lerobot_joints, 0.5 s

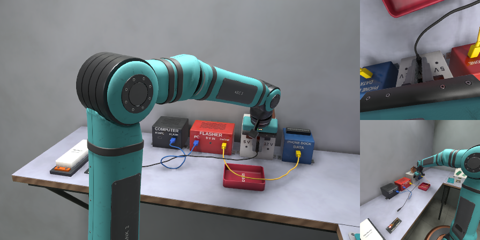R joints 17 0 108 11 56 -36, 684 -158 54, 31 8 -95, -23 97 0, 10. Camera -344 -369 543, 83 42 -36, 45 -89 0
{"j1.pos": 17.5, "j2.pos": -0.1, "j3.pos": 108.1, "j4.pos": 11.4, "j5.pos": 56.4, "j6.pos": -35.6, "grip.pos": 9}

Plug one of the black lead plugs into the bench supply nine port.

{"j1.pos": 17.7, "j2.pos": -0.4, "j3.pos": 108.7, "j4.pos": 12.3, "j5.pos": 55.4, "j6.pos": -36.4, "grip.pos": 33}
